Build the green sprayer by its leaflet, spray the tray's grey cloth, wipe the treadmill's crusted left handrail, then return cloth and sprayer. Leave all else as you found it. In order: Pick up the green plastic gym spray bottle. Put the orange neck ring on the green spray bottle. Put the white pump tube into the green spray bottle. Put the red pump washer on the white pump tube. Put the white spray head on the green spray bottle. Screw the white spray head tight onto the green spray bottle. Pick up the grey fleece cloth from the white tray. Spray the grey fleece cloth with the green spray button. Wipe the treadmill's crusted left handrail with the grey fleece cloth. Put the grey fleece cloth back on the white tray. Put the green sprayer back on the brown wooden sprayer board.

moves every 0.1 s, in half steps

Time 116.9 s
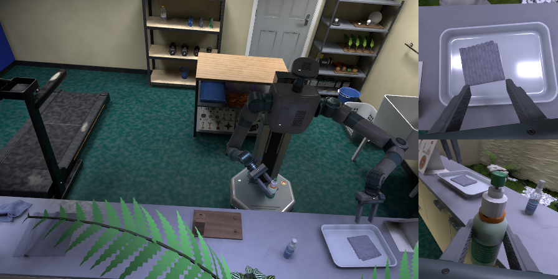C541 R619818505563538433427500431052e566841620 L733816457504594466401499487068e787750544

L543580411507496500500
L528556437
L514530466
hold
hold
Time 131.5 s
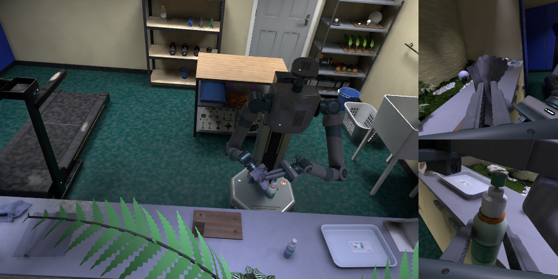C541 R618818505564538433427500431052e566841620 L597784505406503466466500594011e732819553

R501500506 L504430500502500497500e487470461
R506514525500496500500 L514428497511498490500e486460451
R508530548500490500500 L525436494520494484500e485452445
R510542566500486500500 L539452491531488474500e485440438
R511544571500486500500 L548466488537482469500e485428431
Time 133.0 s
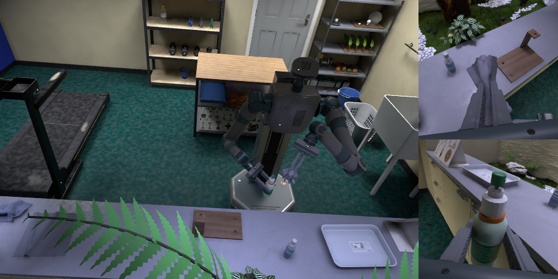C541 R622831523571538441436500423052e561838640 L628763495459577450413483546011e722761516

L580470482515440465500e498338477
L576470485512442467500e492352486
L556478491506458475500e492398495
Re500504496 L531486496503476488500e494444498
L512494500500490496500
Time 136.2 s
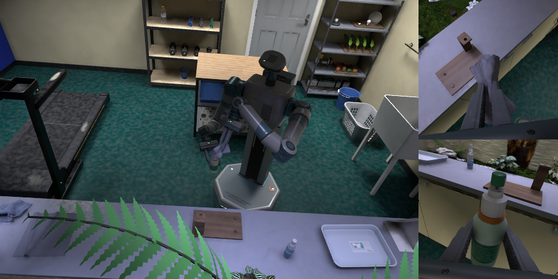C541 R530831570529538412405500469052e542838702 L529758534468586459422501562011e607734509

B495462415
B495461414
L504498500 B495461414
B495461414
B495462415
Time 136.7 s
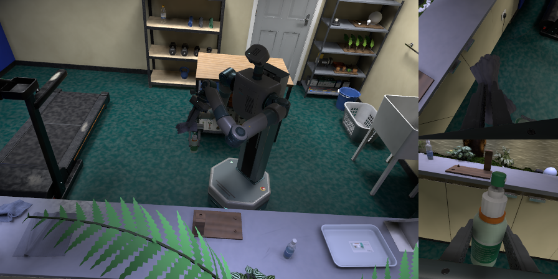C541 R494831617500538407400500501052e547838738 L482758583457586471445501584011e548734535

B495462417
B495463418
B495464420
L504498500500504500500 B495465424
B496467428
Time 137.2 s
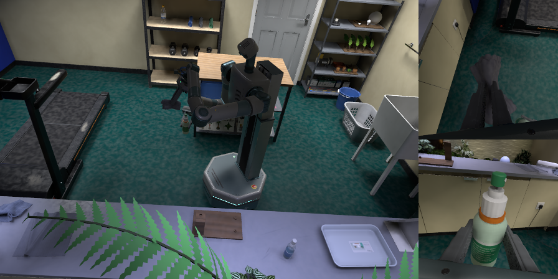C541 R476831670472538412405500530052e563838769 L454758641451586485473501596011e503734575

B496469431
B497471436
B497473441
B498476446
B498478452
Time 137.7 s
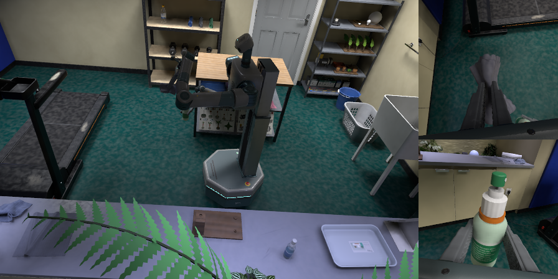C541 R473831713452538421414500552052e580838789 L445758689449586497497501600011e478734613

L502496497502502501500 B498481459
B498484465
B499487471
L503498495 B500490478
B500493485
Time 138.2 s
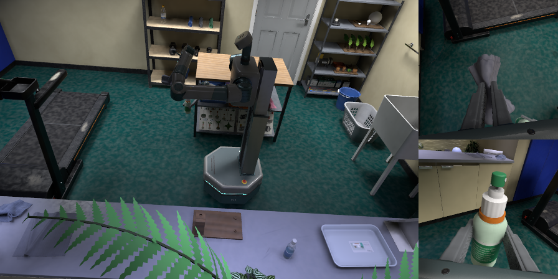C541 R476831735443538427421500562052e591838798 L445758716449586504509500600011e468734636

B500497492
hold
B504500500
B508500500
B513500500
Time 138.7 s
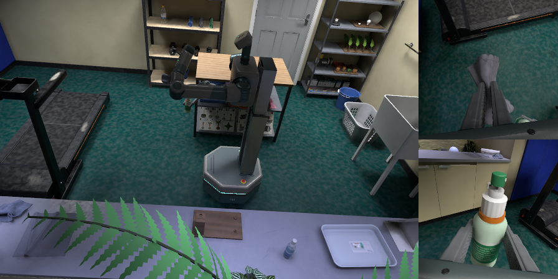C541 R475830738442538428422500563052e591838799 L444758718448586505511500599011e465734639

B518499500
B523499500
B527499501
B531500501
B534500500
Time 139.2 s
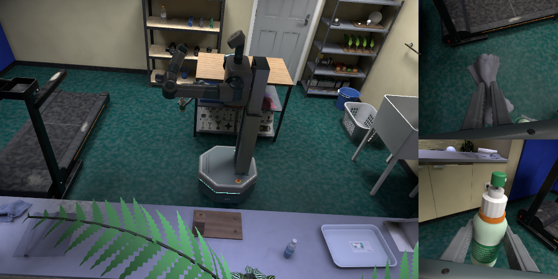C541 R462831738442538428422500563052e578838799 L431758719449586505510500599011e453734639

B538499500
B542499500
B546499500
B549499500
B552499501
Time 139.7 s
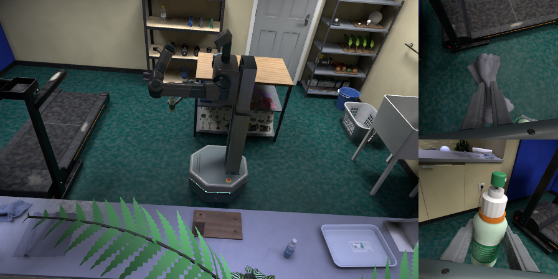C541 R439831739442538428422500563052e555838800 L408758719449586505510500599011e430734640

B555499501
B558499500
B560499500
B562499500
B563498501
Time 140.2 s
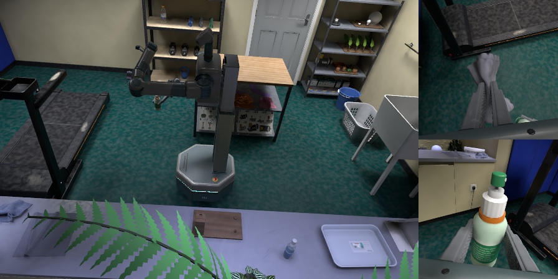C541 R408831740442538428422500563052e524838801 L377758720449586505510500599011e399734640

B565498501
B566499500
B567499500
B567499501
B568499501
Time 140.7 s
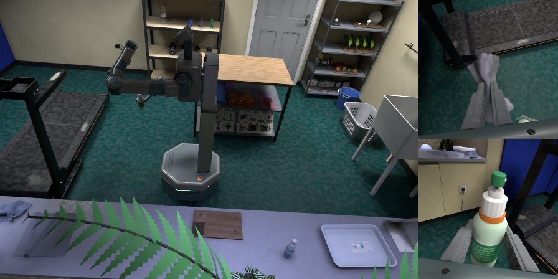C541 R372831740442538428422500562052e488838802 L341758721449586505510500599011e363734641

B568499500
B567498500
B566498500
B565499501
B564499501
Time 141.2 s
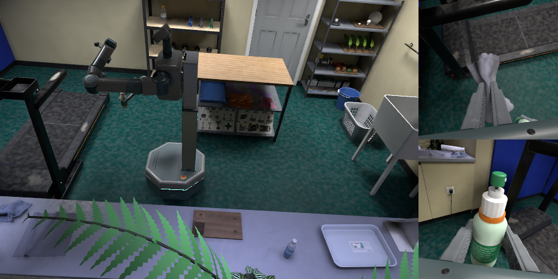C541 R336831741442538428422500562052e453838803 L305758722449586505510500600011e328734642

B562499500
B561499500
B558499500
B556498501
B553499501
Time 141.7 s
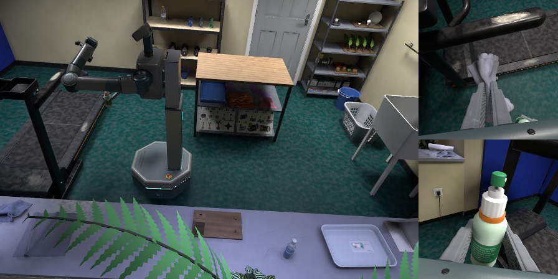C541 R304831742443538428422500562052e420838804 L273758722449586505510500600011e296734643

B550499500
B546499500
B543499500
B539499500
B536499500
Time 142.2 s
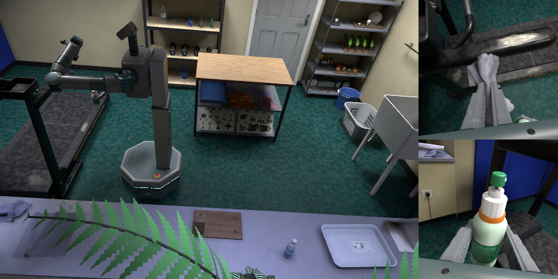C541 R280831743443538428422500562052e396838805 L249758723449586505510500600011e271734643

B532500501
B528500500
B523499500
B518499500
B514500500
